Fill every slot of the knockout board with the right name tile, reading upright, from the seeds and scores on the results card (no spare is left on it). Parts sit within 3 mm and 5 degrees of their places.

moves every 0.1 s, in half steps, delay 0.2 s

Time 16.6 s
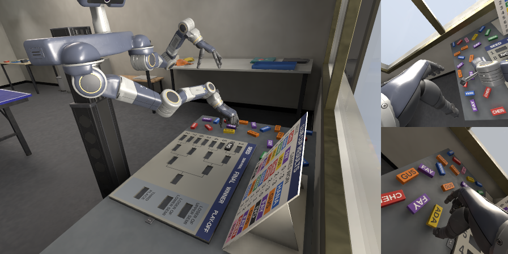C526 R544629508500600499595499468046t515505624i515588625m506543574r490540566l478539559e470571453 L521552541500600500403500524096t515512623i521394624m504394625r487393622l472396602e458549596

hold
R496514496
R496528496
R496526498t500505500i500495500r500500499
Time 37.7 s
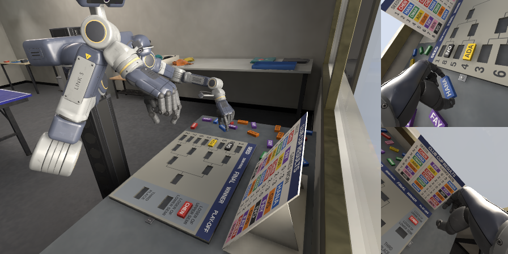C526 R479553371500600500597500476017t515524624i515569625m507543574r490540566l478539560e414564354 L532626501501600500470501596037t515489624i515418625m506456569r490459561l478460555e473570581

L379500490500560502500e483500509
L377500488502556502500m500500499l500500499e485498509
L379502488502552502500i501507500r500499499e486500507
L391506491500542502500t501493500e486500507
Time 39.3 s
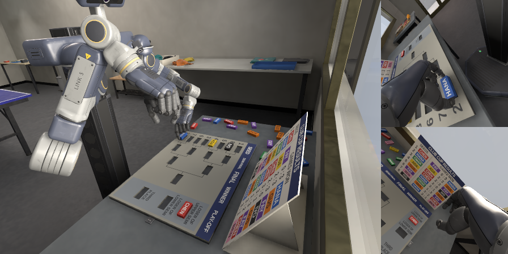C526 R479553371500600500597500476017t515524624i515569625m507543574r490540566l478539560e414564354 L479631496500600500549500587037t515489624i515418625m506456568r490459561l479460555e462572586

L500508500t500499500i500501500r500500499l500500499
L498504500t500501500i500499500l500500499
L498502500t500502500i500498500
Lt500503500i500497500
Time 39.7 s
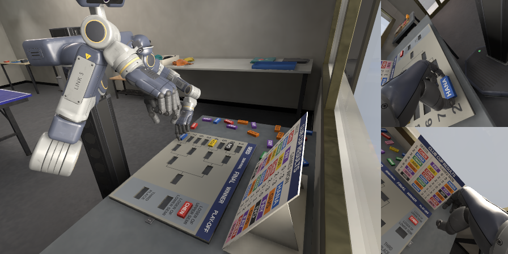C526 R479553371500600500597500476017t515524624i515569625m507543574r490540566l478539560e414564354 L479633496500600500550500587038t515490625i515417626m506456568r490459560l478460555e462573585

Lt500503500
hold
L498498502
L498484502
L500470504t500502500i500498500m500500502r500500502l501500502
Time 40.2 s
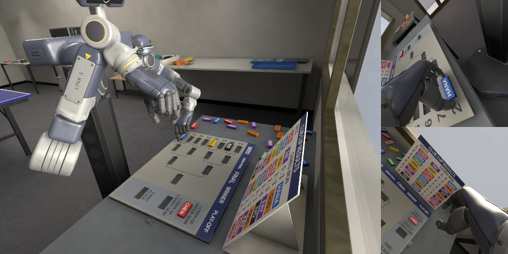C526 R479553371500600500597500476017t515524624i515569625m507543574r490540566l478539560e414564354 L479633496500600500550500587042t515493625i515414626m506456568r490459560l478460554e462573585

L505474518500498500500m500500504l501501503
L514484537500496500500i500498500m500500504r500500502
L524492561500492500500m500500503r500500502l500501502
L531498580500490500500m500500502r500500502l500500502
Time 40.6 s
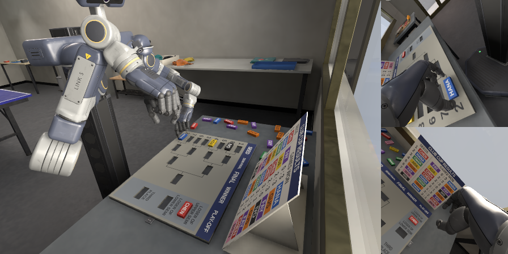C526 R479553371500600500597500476017t515524624i515569625m507543574r490540566l478539560e414564354 L479628497500600500549500587045t515494625i515413626m506457570r490459562l479460556e461571587

L536500594500490500500r500500502e450472527
L540500598500488500500m500500501r500500502e455472523
L538502592500490500500e465482514
L531506576500492500500l500500501e477488510
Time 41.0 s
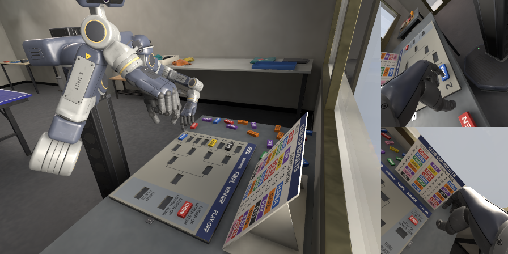C526 R479553371500600500597500476017t515524624i515569625m507543574r490540566l478539560e414564354 L486627514500600500543500590046t515495625i515412626m506457574r490459564l479461559e451566593

L522510555502494500500
L512512537502496500500
L505506520
hold
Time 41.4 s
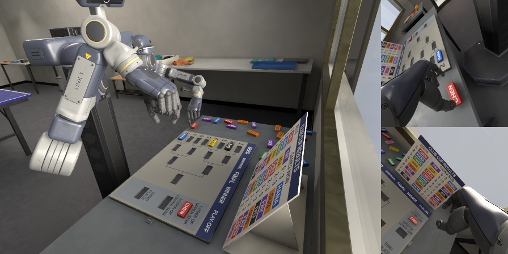C526 R479553371500600500597500476017t515524624i515569625m507543574r490540566l478539560e414564354 L494629531500600500537500593046t515495625i515412626m506457574r490459566l478461560e445563595

L498500500
hold
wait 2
L498500498
hold
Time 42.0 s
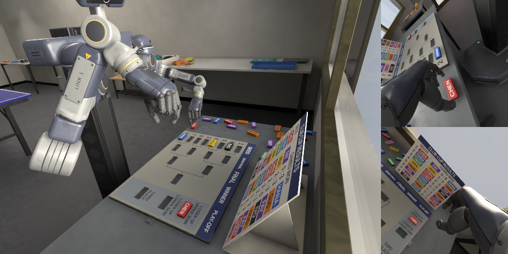C526 R479553371500600500597500476017t515524624i515569625m507543574r490540566l478539560e414564354 L495630533500600500536500593046t515495625i515412626m506457574r490459566l478461560e444563595

hold
hold
L500514498
L502528498500498500500t500498500i500502500
L500526500t500496500i500504500l501500499
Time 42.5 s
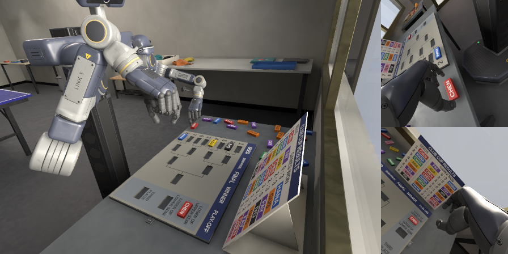C526 R479553371500600500597500476017t515524624i515569625m507543574r490540566l478539560e414564354 L495630533500600500536500593046t515495625i515412626m506457574r490459566l478461560e444563595

L498516500t500498500i500502500l501500500
L498508500t500496500i500504500
hold
Lt500501500i500499500
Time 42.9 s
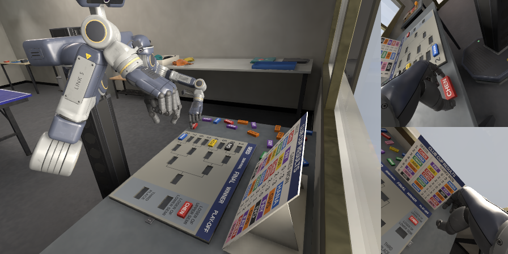C526 R479553371500600500597500476017t515524624i515569625m507543574r490540566l478539560e414564354 L495635532500600500535500594042t515492625i515414626m506457574r490459566l479461559e445566594

Lt500496500i500505500l500500499
Lt501490499i501511499m500500497r500500497l500500497
L498496500t501485499i501515499
L498480500t500487499i501512499m500500497r500500497l501500497
L502464498t500488499m500500497r500500497
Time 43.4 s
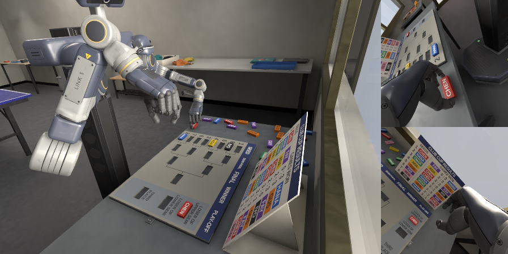C526 R479553371500600500597500476017t515524624i515569625m507543574r490540566l478539560e414564354 L495635532500600500535500594037t515489624i515419625m506457572r490459564l479461558e445566594

L511464483500502500500t500492499i500508499m500500497l501500498
L524472462t501494500i501506500m500500497r500500497l500500498e548490495
L540480441500502500500t501495500i501505500m500500497e573498483
L555488422500504500500t500496500i500503500m500499499r499499499l500499499e592506470
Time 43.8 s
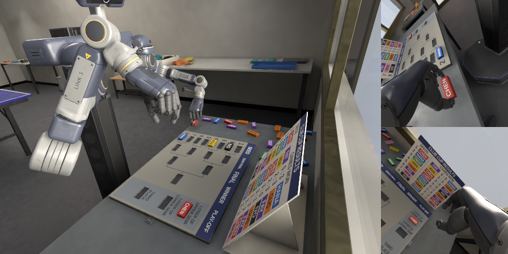C526 R479553371500600500597500476017t515524624i515569625m507543574r490540566l478539560e414564354 L497629530500600500536500593037t515489624i515419625m506457569r490460561l479461555e446564595

L564494408498506500500t500497500m500500501r499499501l500499501e605510455
L568498399498506500500m500500502r500499502e610508441
L569500395500506498500t500496500m500500502r500500502l500500502e608504429
L571498395500506498500t500495500i501505500e601502417
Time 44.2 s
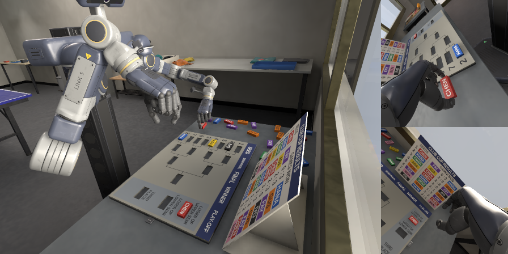C526 R479553371500600500597500476017t515524624i515569625m507543574r490540566l478539560e414564354 L510627512499600500540501592038t515490624i515418626m506456568r490459560l479460554e466565588

L572498397500504498500t500494500e592500408
L572498397500504498500m500500499r500500499l500500499e584494400
L572498397498506498500e577490389
L572500399498506498500t500494499i500507499e565488382
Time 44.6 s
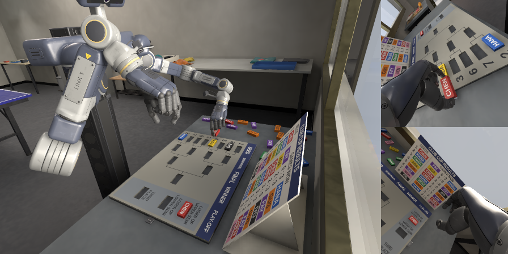C526 R479553371500600500597500476017t515524624i515569625m507543574r490540566l478539560e414563354 L525627488499600500543500590037t515489625i515418626m506456569r490459562l478460556e488565570

L562502410500506498500t500493499i500508499m500500498r500499498l501500499e549488385
L551506425l501499498e533490394
L541510445500502496500t500494500i500505500
L530512464t500496500i500503500l501500500
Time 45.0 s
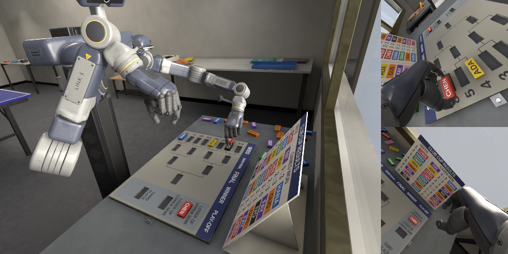C526 R479553371500600500597500476017t515524624i515569625m507543574r490540566l478539560e414564354 L538627468498600500547500588037t515490624i515419625m506456568r490459560l478460555e503563544

L519514481498502498500m500500502r500500501l500501502
L509512489t500497500i500502500m500500503r500501502
Lt500498500m500500503r500501503l500501502
Lm500500503l500501502
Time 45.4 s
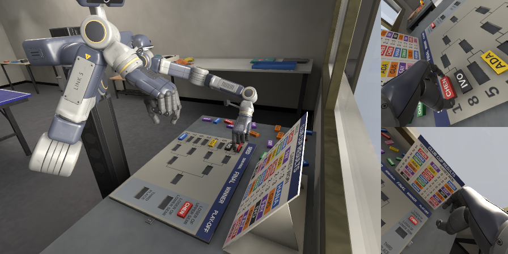C526 R479553371500600500597500476017t515524624i515569625m507543574r490540566l478539560e413563354 L546630458499600500549501587038t515490624i515418625m506456568r490458560l479460554e505562528

L498500504t501496500i501503500r500500502
Lt500495500i501505500m500500501
Lm500500499r500500499l501499499
Lt500495500m500500498
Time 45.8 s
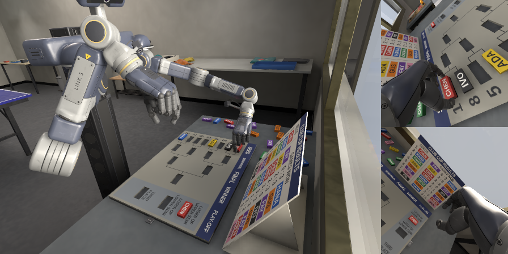C526 R479553371500600500597500476017t515524624i515569625m507543574r490540566l478539560e414564354 L546631458500600500549501587038t515490624i515418625m506456571r490459563l478461557e505562527

hold
L498496504
Lt500496500
Li500504500
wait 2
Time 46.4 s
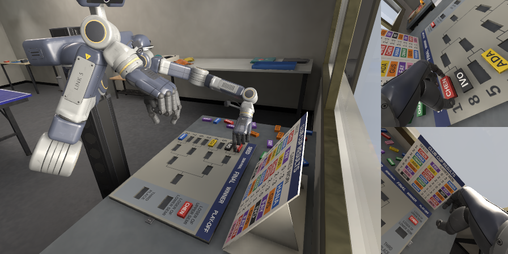C526 R479553371500600500597500476017t515524624i515569625m507543574r490540566l478539560e414564354 L546631458500600500549500587037t515490624i515418626m506456569r490459562l479460556e505562527

L498500500
L498502498t500495500i500505500
L498504500
L498504502t500496500i500504500
L498504502t500499500i500501500
L498504502t500501500i500499500
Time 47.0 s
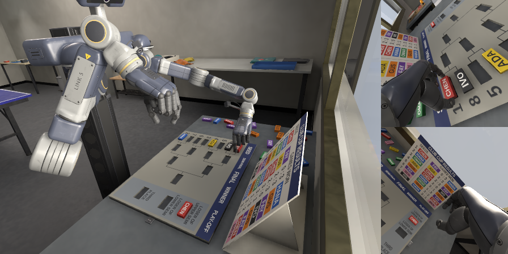C526 R479553371500600500597500476017t515524624i515569625m507543574r490540566l478539560e414564354 L546632458500600500549500587037t515490624i515418626m506456569r490459562l479460556e505563527

Lt500502500i500498500
Lt500504500i500497500
Lt500503500i500497500
Lm500500502r500500502l500500501
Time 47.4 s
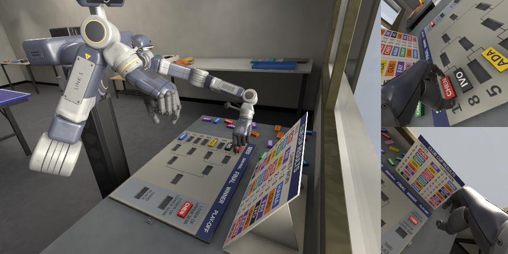C526 R479553371500600500597500476017t515524624i515569625m507543574r490540566l478539560e414564354 L546633458500600500549500587039t515491624i515417626m506456569r490459562l479460556e505563526

L496496502m500500503l500500502
L496484502m500500504r500500502
L498472506t500496500i500503500m500500503r500500503l500501503
L499472522t500488500i500511500m500500502
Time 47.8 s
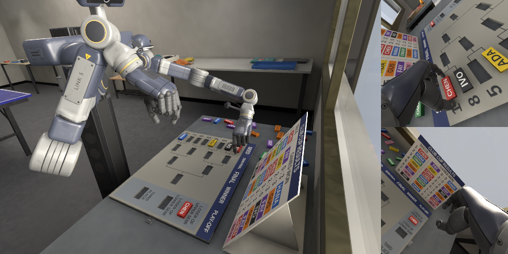C526 R479553371500600500597500476017t515524624i515569625m507543574r490540566l478539560e414564354 L546632458500600500549501587044t515494624i515414626m506456571r490459563l479460557e505563526

L501478540500502500500
L502488564500504500500t500490500i500511500e499492544
L503496584500504500500t500497500e497494552
L504500600500506500500t500498500e490500557
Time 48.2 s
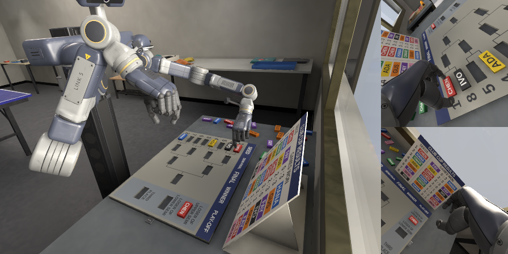C526 R479553371500600501597500476017t515524624i515569625m507543574r490540566l478539560e414564354 L546628461500600500549500587033t515486624i515421626m506456574r490459566l479461559e505562532

L503500608500506500500t500497500e486500559
L503500612500506500500i500504499
L505498612500508502500i500500499
L505498610500508502500i500499500
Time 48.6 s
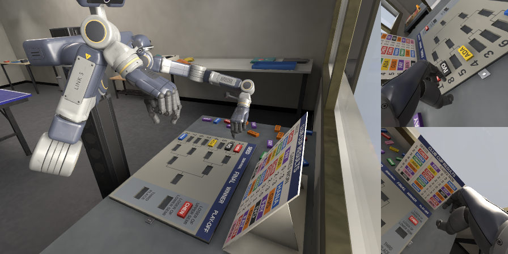C526 R479553371500600500597500476017t515524624i515569625m507543574r490540566l478539560e414564354 L548627483500600500552500585022t515480624i515429626m506456574r490459566l479461560e503561546

L505500608502506500500e488490535
L504504596502506500500e490486527
L501506580
L502510560500504500500
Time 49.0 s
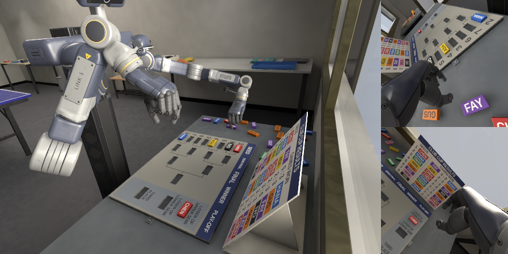C526 R479553371500600500597500476017t515524624i515569625m507543574r490540566l478539560e414564354 L549627507500600500557500582021t515478625i515429625m506456574r490459566l479461560e499560556

L500510538
L499506518
L498502506
hold
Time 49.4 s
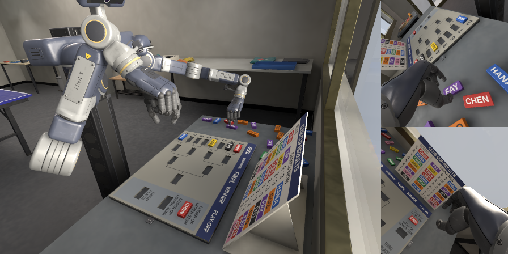C526 R479553371500600500597500476017t515524624i515569625m507543574r490540566l478539560e414564354 L550629521500600499559501580021t515478625i515428625m506456574r490459566l479461560e498560559

hold
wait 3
L498498498
hold
hold
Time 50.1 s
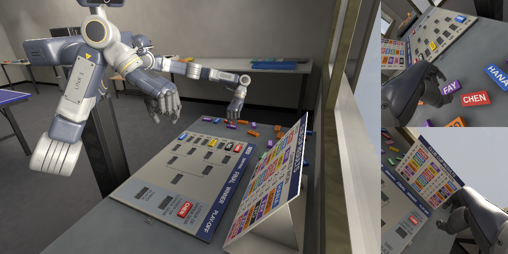C526 R479553371500600500597500476017t515524624i515569625m507543574r490540566l478539560e414564354 L550630522500600500559500581021t515478625i515428625m506456574r490459566l479461560e498560559

hold
L498514500
L498528498500502500500t500499500i500501500
L498528498t500495499i500505499l500500499
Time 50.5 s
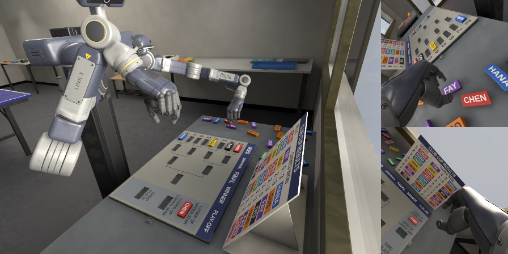C526 R479553371500600500597500476017t515524624i515569625m507543574r490540566l478539560e414564354 L550630521500600500559500581021t515478625i515428625m506456574r490459566l479461560e498560559

L498518500t500496500i500504500l501500500
Lt500496500i500505500
L498500500t500497500i500504500
Li500502500
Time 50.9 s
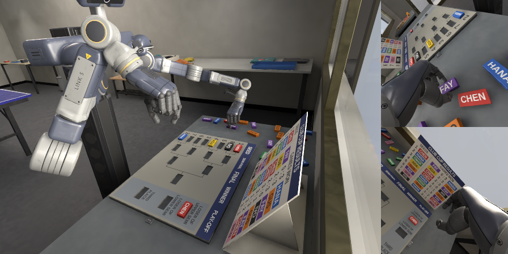C526 R479553371500600500597500476017t515524624i515569625m507543574r490540566l478539560e414564354 L550635521500600500560500580015t515474624i515432625m506456574r490459566l479461559e499563555

Lt500493498i501507498m500500499r500500498l500500499
Lt501488497i502512497m500500497r500500497l500500497
L498496502t501487496i502513496
L498480502t501487497i502513496m500500497r499500497l501500497
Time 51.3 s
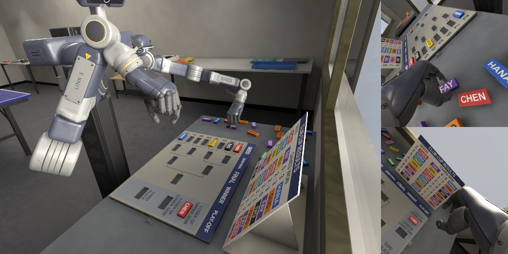C526 R479553371500600500597500476017t515524624i515569625m507543574r490540566l478539560e414564354 L550635521500600500560500580011t515472624i515435625m506456573r490459565l479461559e499563555

L496464498500498500500m500500497r499500497
L485462485500494500500m500500497r500500497l500500498
L470470468500488500500m500500497r500500497l500500498e482494539
L455478449500480500500
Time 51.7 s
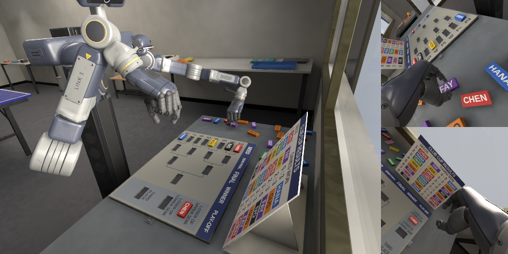C526 R479553371500600500597500476017t515524624i515569625m507543574r490540566l478539560e414564354 L550630520500600500559500581010t515471624i516435625m506456569r490460561l479461555e498561557

L440484434500472500500m500500497r500499497l500499498
L429490420500468500500
L424494411500466500500m500500497e462522531
L420498407498464500500m500499498r500499499l500499499e469516524
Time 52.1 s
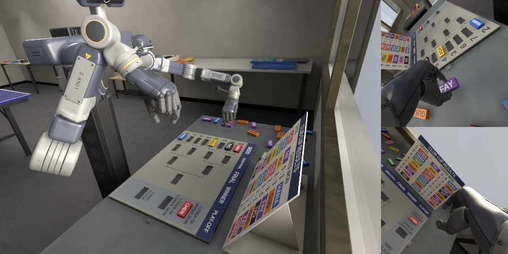C526 R479553371500600500597500476017t515524624i515569625m507543574r490540566l478539560e414564354 L539626508500600501544499590010t515471624i516435625m507456566r490459558l479460553e491563568

L420498407498464500500e477516516
L420498409498464500500e488512505
L420498409498464500500t502487496m500500499r499499499l500499499
L420500409498464502500
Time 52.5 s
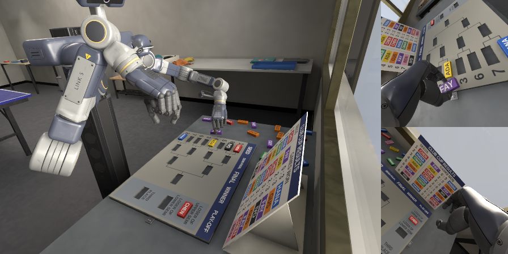C526 R479553371500600500597500476017t515524624i515569625m507543574r490540566l478539560e414564354 L522626488500600501519499598011t515471624i516435625m507455563r490458557l478459552e484567573

L422498409500464502500
L422498409500464500500
L420498409498464500500
L422498411498462500500
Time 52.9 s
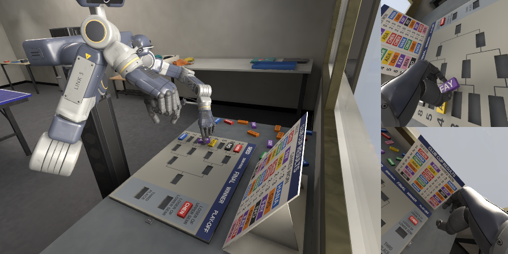C526 R479553371500600500597500476017t515524624i515569625m507543574r490540566l478539560e414563354 L505626467500600501492499600011t516471624i516435625m507455562r490457556l478458551e486569570

L424498411500462498500
L424500409500462498500
L424500409500462500500
L426500413500464500500
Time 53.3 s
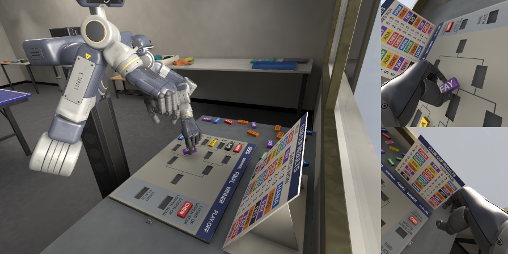C526 R479553371500600500597500476017t515524624i515569625m507543574r490540566l478539560e414563354 L487626447500600500465500594011t516471624i516435625m507455562r490457556l478458551e488582552

L426498415498466498500e484526371
L426498415498466498500e483508367
L424500415500466498500e475496363
L422500413500466500500e465484362
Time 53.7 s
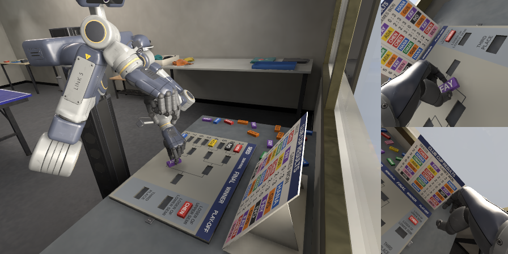C526 R479553371500600500597500476017t515524624i515569625m507543574r490540566l478539560e414563354 L471626427500600500441500581011t516471624i516435625m507455562r490457556l478458551e484593524

L420498411498466500500e453474365
L425502419498468500500e446470381
L435508432498474500500
L451512449498480500500
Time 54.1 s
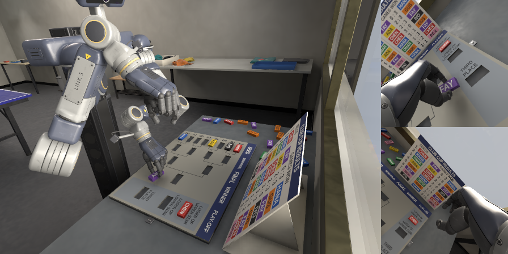C526 R479553371500600500597500476017t515524624i515569625m507543574r490540566l478539560e414563354 L454626408500600501422499562011t516471624i516435625m507455562r490457556l478458551e476590494

L464514464498486500500
L477514477498492500500
L487514487498496500500
L494508494
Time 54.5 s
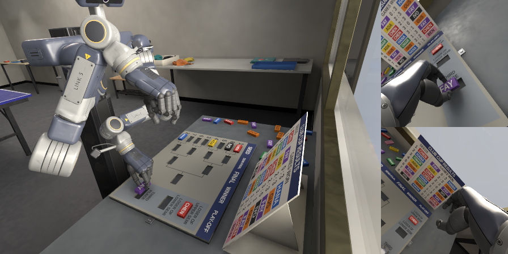C526 R479553371500600500597500476017t515524624i515569625m507543574r490540566l478539560e414563354 L445629398500600500414499551011t516471624i516435625m507455562r490457556l478458551e465585477

hold
hold
hold
hold
hold
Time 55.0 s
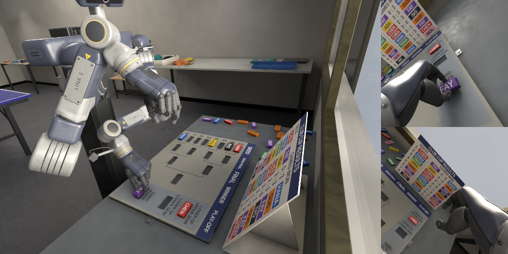C526 R479553371500600500597500476017t515524624i515569625m507543574r490540566l478539560e414563354 L444631395499600500413500549011t516471624i516435625m507455562r490457556l478458551e462584476

L500500504
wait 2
L498498502500498500500
hold
L498500502
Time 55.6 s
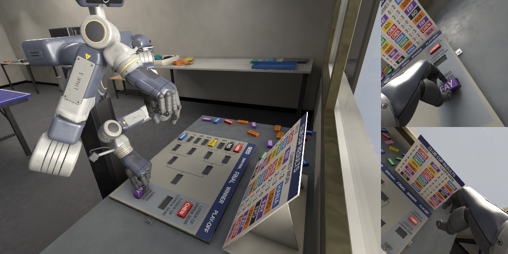C526 R479553371500600500597500476017t515524624i515569625m507543574r490540566l478539560e414563354 L444631396499600500413500549011t516471624i516435625m507455562r490457556l478458551e463585476

L498504502
L498508502t501492498i501508498
L500508502t500499500i500501500
L500506502t500501500i500499500
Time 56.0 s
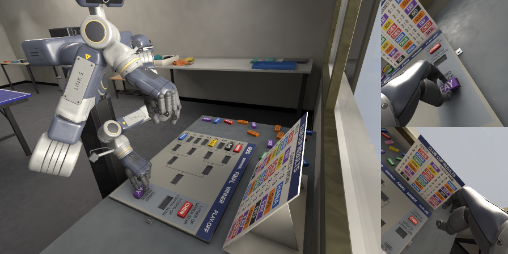C526 R479553371500600500597500476017t515524624i515569625m507543574r490540566l478539560e414563354 L444632396499600500413500549011t516471624i516435625m507455562r490457556l478458551e462585476

Lt500502500i500498500
Lt500502500i500497500
hold
hold
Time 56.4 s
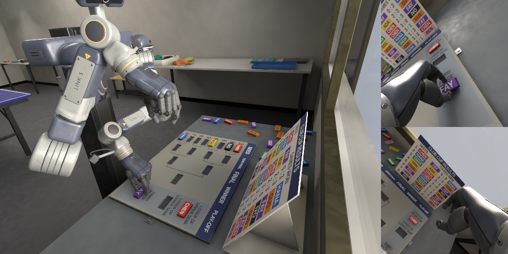C526 R479553371500600500597500476017t515524624i515569625m507543574r490540566l478539560e414563354 L444633396500600500413500549014t516474624i516435625m507455562r490457556l478458551e462585476

L498486504t500501500
L500470506t500502500i500496501
L509466521500498498500t500503500i500497500m500501504r500502502l500501501
L519470543500496498500m500502507r500502506l501502505
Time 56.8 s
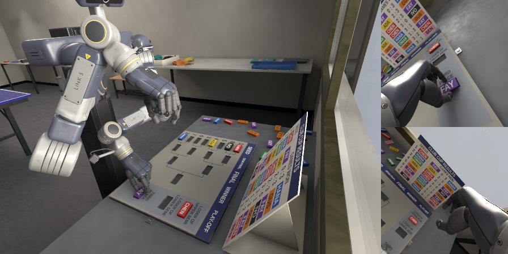C526 R479553371500600500597500476017t515524624i515569625m507543574r490540566l478539560e414563354 L444632396499600500413500549016t516475624i516432625m507455562r490457556l478458551e462585476

L530484568500492500500m500502507r500500505l501501504e535520546
L544494587500490500500i499499500m500500506r500500503l501502504e540528566
L553500603500486500500m500499505r500500502l501502503e535538584
L559500610502484500500r500500502l501501503e526540597
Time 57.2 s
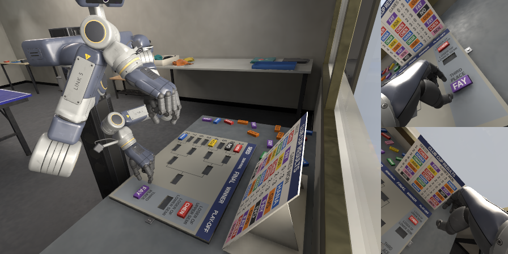C526 R479553371500600501597500476017t515524624i515569625m507543574r490540566l478539560e414563354 L447626402500600500412500547019t515477624i516430625m507457568r490459560l478460554e467587482

L563500612502482500500r500500502e519538603
L565500612502480500500r500500502e509534608
L569500612502478500500r500500502l500500501e499530608
L573500610502478498500l500500501e491522609
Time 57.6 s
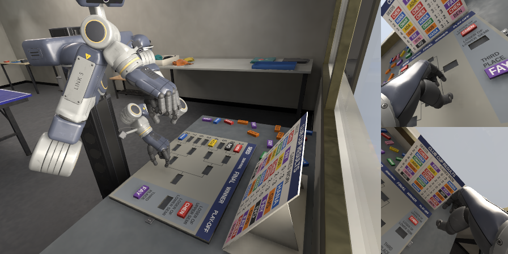C526 R479553371500600501597500476017t515524624i515569625m507543574r490540566l478539560e414563354 L461626427500600499406500535020t515477624i515429625m507457574r490459563l479461558e474596503

L575500607502476498500r500501501e485516607
L577500605502474500500e484506601
L579500605502472500500e486496595
L581500603502472500500e490488589
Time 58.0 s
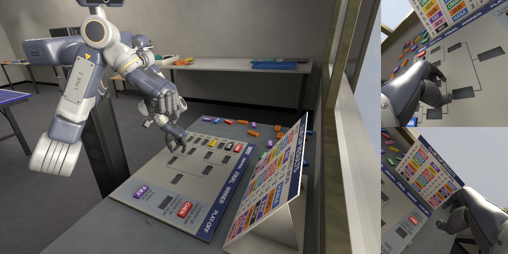C526 R479553371500600501597500476017t515524624i515569625m507543574r490540566l478539560e414563354 L475626448500600499402500521020t515477624i515429625m507457574r490459565l479461559e472601527

L583500601502470498500e491484581
L585500599502468498500e489482571
L588500597502468500500e486484559
L590500594500466500500e487486547
